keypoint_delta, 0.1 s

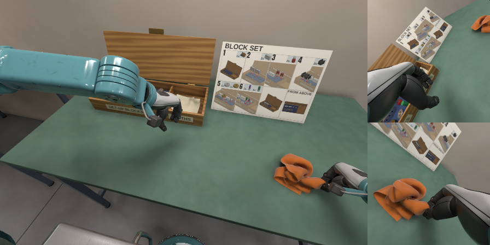R 426 454 149, 0 100 0, 53 0 85, 0, tips 14 47 124, 23 49 125, 4 45 124. L -44 340 306, 0 100 0, -61 0 -79, 34, tips 15 -23 124, 21 -71 126, 4 -71 125. Base. Head 12 48. Camera 492, 0 74 67, 100 0 0

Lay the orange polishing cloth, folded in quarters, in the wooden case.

R496475504500500498500500498t506535481i495475486m502490494 L500500500498501497503501504t500500500i501500500m500500500
